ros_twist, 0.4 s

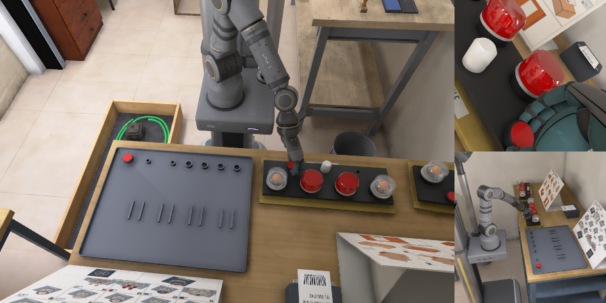R 373 242 923, 0 0 -100, 95 31 0, 27, tips 14 19 104, 20 59 105, 5 58 105. Base. Camera 871 110 1735, -55 -8 -83, -10 99 -3

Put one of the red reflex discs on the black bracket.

twist: {linear: {x: 0.000, y: 0.000, z: 0.000}, angular: {x: 0.00, y: 0.00, z: 0.00}}
gripper: {position: 0.035}
thumb: {thumb_x: -0.002, thumb_y: -0.035, thumb_z: 0.005}
index: {index_x: 0.003, index_y: 0.021, index_z: 0.003}
middle: {middle_x: 0.000, middle_y: 0.022, middle_z: 0.006}
cmd_vel: {linear: {x: 0.000, y: 0.000}, angular: {z: 0.000}}
